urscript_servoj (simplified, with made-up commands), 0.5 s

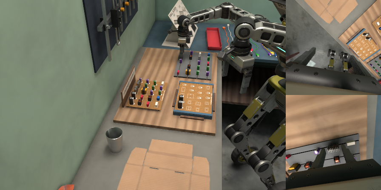R joints 103 90 -107 96 -90 86 -142, 358 -510 67, 0 0 -100, -53 -85 0, 51. L joints 134 27 -119 70 -52 99 -144, 490 191 326, 0 0 -100, 0 -100 0, 110. Torso joints 342. Base. Camera 1054 882 905, -23 -76 -60, -95 32 -3
right: servoj([1.7976, 1.5716, -1.8641, 1.6756, -1.5776, 1.5047, -2.4841])
right: rq_move(137)
left: servoj([2.3470, 0.4778, -2.0771, 1.2281, -0.9088, 1.7195, -2.5170])
left: rq_move(0)
set_torso([0.342])
set_base([0.000, 0.000, 0.0000])

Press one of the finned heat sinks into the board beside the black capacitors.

right: servoj([1.7702, 1.5691, -1.8800, 1.6744, -1.5817, 1.4610, -2.4825])
set_base([0.000, 0.000, -0.0001])
